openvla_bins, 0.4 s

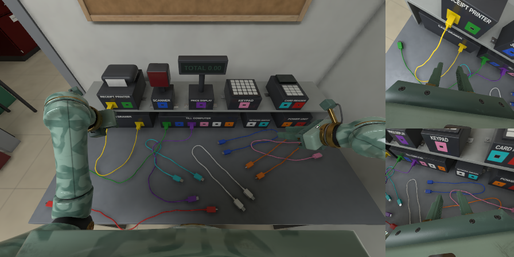R 333 13 530, -36 -3 93, 85 -43 31, 35. L -298 -9 530, -12 12 99, 96 -23 15, 33. Base. Head 0 53. Camera 628, 0 -60 -80

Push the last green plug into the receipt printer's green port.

128 128 128 128 128 128 80 53 137 133 125 108 101 77 128 128 128 128 128
